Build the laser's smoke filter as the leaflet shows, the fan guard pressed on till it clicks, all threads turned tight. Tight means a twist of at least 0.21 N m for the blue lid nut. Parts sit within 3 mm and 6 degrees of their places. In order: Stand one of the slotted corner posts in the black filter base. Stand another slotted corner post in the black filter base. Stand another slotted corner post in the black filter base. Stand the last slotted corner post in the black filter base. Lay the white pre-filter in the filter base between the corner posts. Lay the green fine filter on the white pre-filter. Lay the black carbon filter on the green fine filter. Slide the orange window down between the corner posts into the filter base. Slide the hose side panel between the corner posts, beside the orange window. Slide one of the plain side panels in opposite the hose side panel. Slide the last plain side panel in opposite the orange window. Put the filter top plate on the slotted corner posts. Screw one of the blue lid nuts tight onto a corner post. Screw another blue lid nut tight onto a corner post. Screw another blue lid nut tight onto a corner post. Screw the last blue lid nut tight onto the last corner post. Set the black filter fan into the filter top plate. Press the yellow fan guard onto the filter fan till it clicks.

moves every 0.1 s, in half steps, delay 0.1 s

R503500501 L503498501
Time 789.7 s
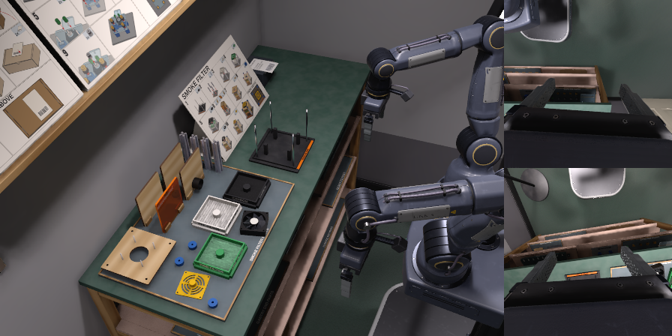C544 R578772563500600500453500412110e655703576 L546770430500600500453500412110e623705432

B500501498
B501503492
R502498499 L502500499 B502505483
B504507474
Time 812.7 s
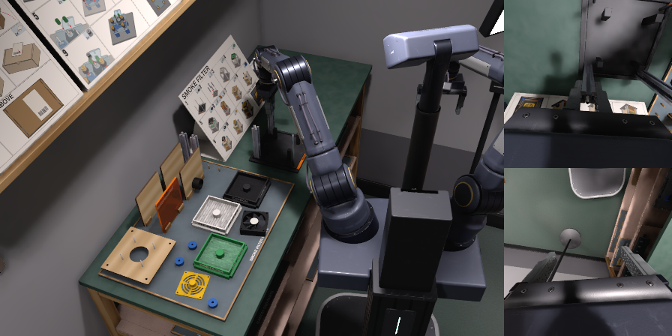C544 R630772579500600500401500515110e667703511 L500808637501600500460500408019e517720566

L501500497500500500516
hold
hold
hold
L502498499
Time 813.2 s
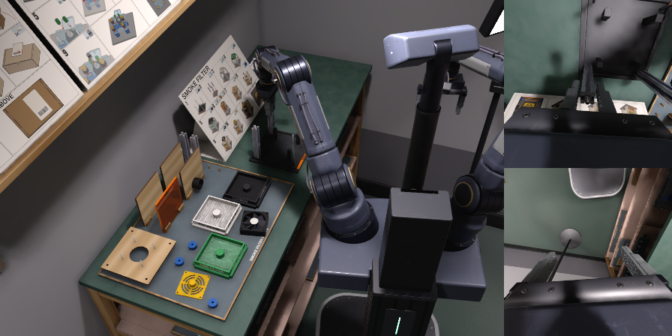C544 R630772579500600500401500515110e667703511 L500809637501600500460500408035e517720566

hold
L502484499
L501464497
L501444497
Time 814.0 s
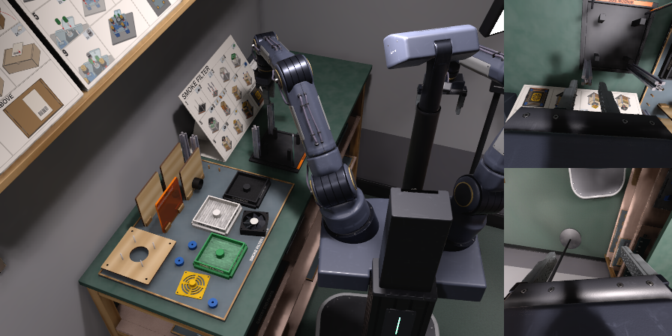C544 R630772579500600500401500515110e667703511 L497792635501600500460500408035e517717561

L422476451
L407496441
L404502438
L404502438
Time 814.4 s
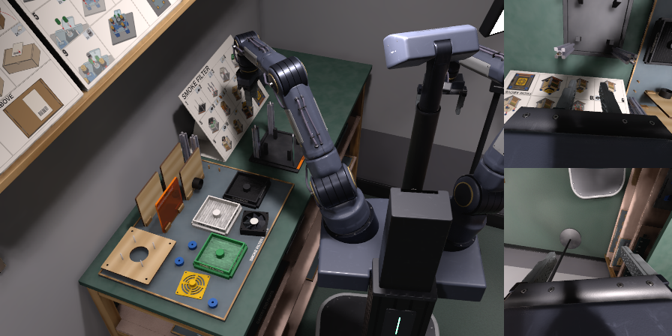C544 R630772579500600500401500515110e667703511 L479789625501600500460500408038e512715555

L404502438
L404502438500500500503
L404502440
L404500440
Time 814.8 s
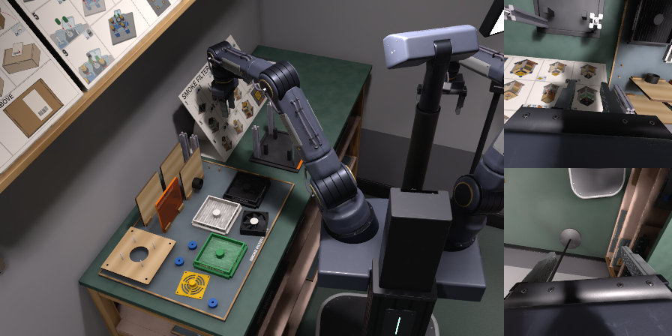C544 R630772579500600500401500515110e667703511 L459790613501600500460501408041e506717552

L402502439
L407502441
L409502440499500503500
L431510455499500503503
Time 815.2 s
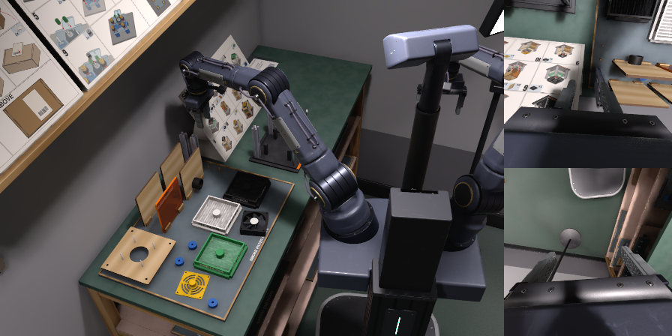C544 R630772579500600500401500515110e667703511 L438791601501600500460500408041e498722552

L461526473
L485528490
hold
hold
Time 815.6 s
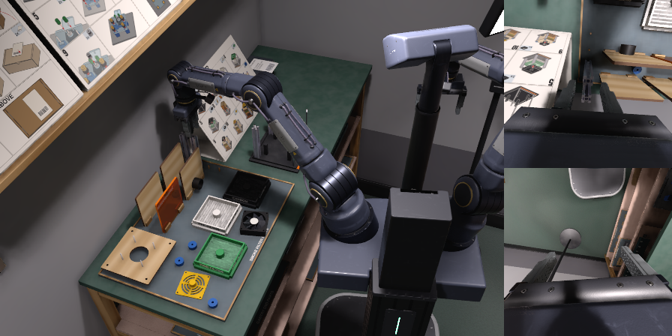C544 R630772579500600500401500515110e667703511 L432796598501600500460500408044e495724553

hold
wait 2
L502514499500500500494
L502532499502500499491
L503548496
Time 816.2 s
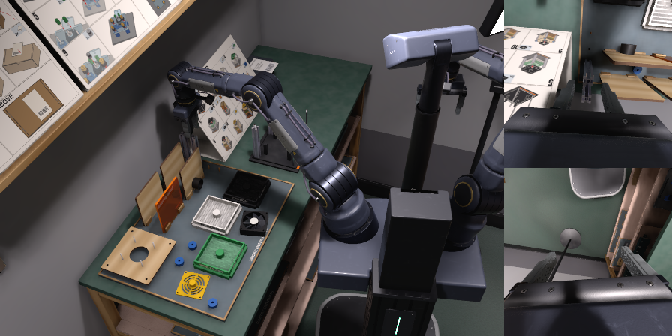C544 R630772579500600500401500515110e667703511 L432797598500600500460500408044e495725553

L503552496
L501544497
L501532497
L501518497
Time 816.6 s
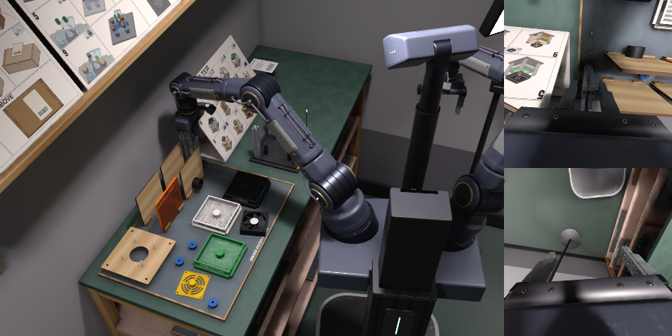C544 R630772579500600500401500515110e667703511 L432807598501600500460501408035e493727554

hold
hold
L502496499501500502464
hold
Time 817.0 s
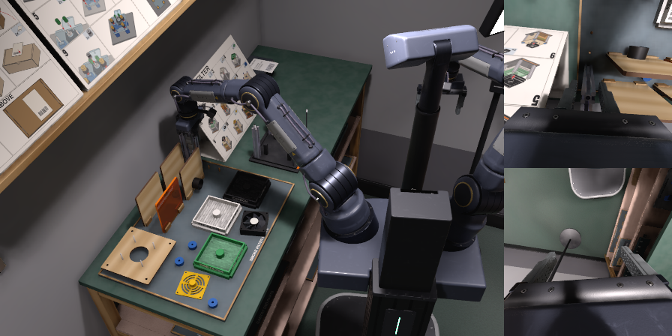C544 R630772579500600500401500515110e667703511 L432809598501600500460501408035e493727555

hold
L503498496
hold
hold
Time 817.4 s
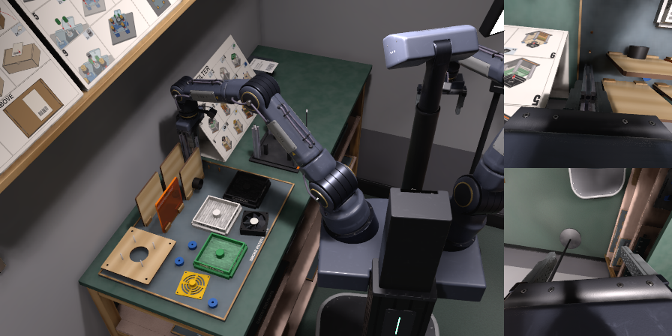C544 R630772579500600500401500515110e667703511 L432809598500600501460501408020e494727554

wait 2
L501476497
L501450497
L501422497
L504406498
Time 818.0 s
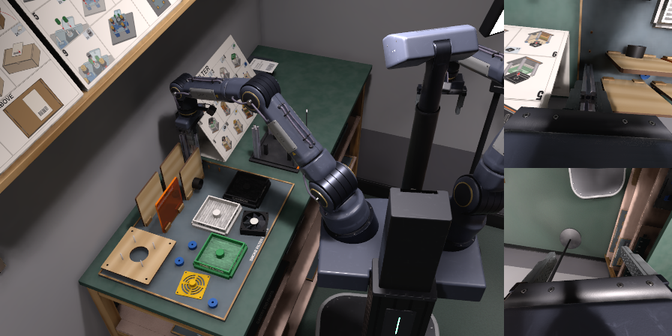C544 R630772579500600500401500515110e667703511 L432803598500600501460501408019e495725553

L506394499
L513392502
L536402508
L562416514
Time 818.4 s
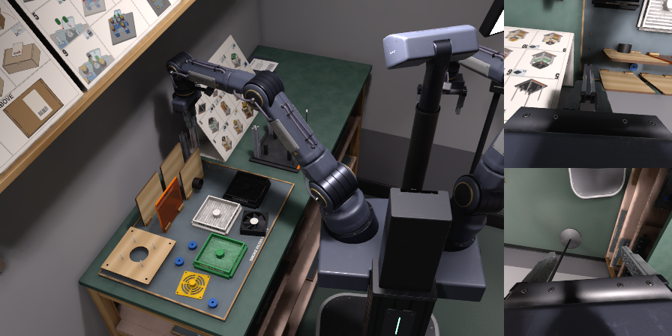C544 R630772579500600500401500515110e667703511 L434781598500600501460501408019e498721551

L587444519
L601466523
L607482527
L610486528
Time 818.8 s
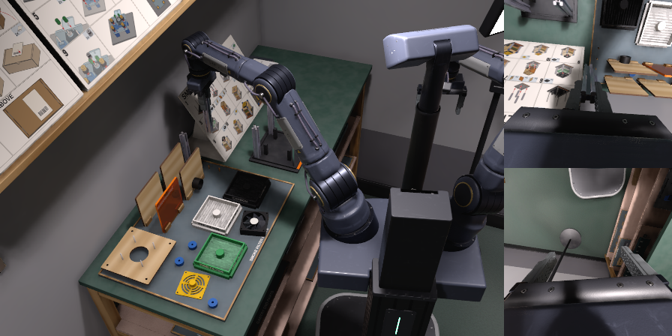C544 R630772579500600500401500515110e667703511 L452771603500600501460500408019e507712545

L609486526
L609486526
L609486526
L612486527
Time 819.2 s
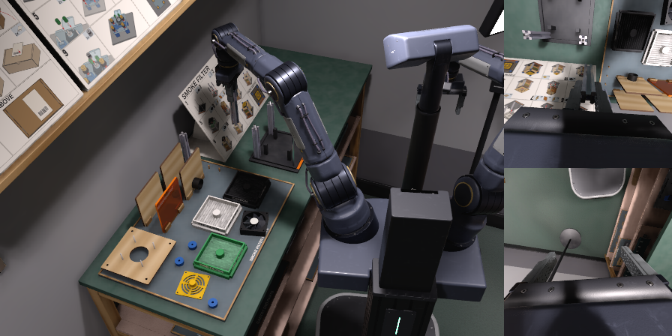C544 R630772579500600500401500515110e667703511 L475769608500600501460501408019e513708539

L609486526
L610488528
L607488527
L607486527
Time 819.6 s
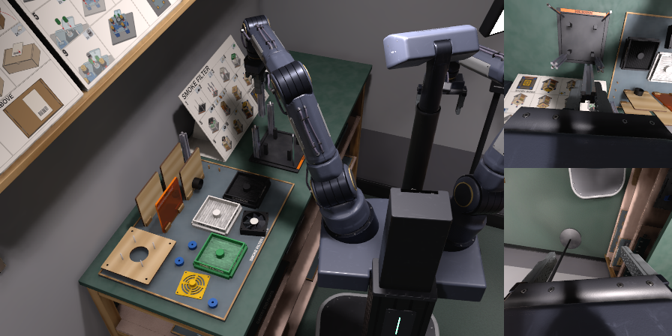C544 R630772579500600500401500515110e667703511 L498766614500600500460500408019e516706538

L609486526
L607488527
L604488526
L594492523
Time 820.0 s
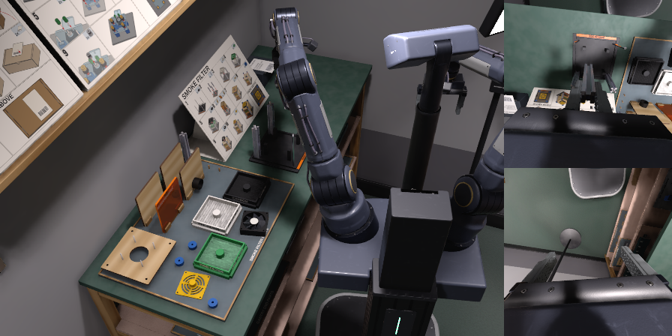C544 R630772579500600500401500515110e667703511 L520764620500600500460500408019e520706542

L565508515500500500500
L531524506
L509522500
hold
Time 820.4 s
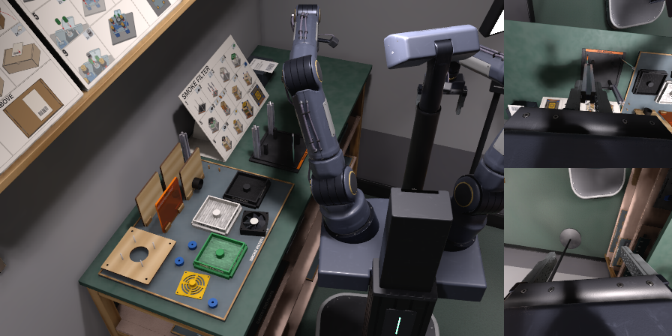C544 R631772579500600500401500515110e667703511 L532767623500600500460500408019e522707545

hold
hold
L499500498
L499506498
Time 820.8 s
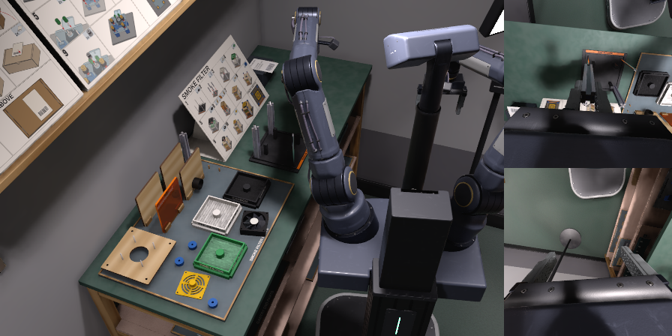C544 R630772579500600500401500515110e667703511 L532767623500600500460500408019e522707545

L502510499
L502510499
L501510497
L501510497
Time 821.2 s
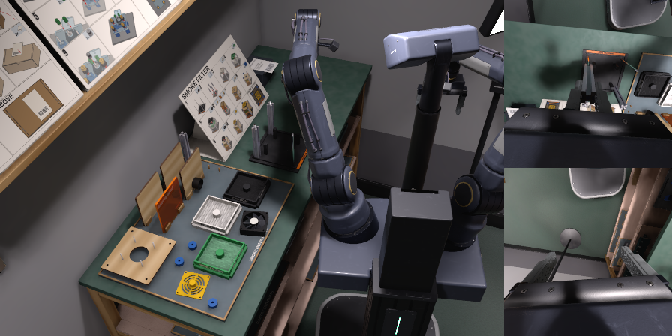C544 R630772579500600500401500515110e667703511 L532770623500600500460500408019e522707545

L501510497
L501508497
hold
hold
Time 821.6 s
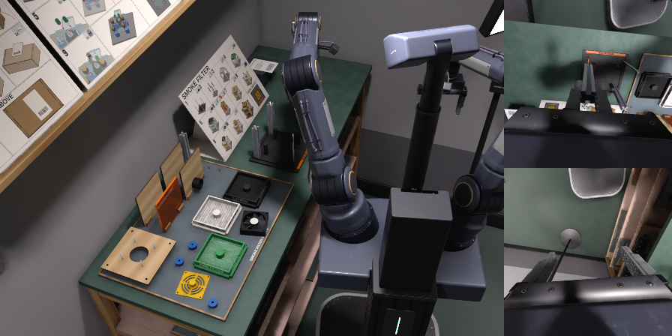C544 R630772579500600500401500515110e667703511 L532772623500600500460500408019e522707545

hold
L499518498
L499538498
L501556497e491506509
L501564497
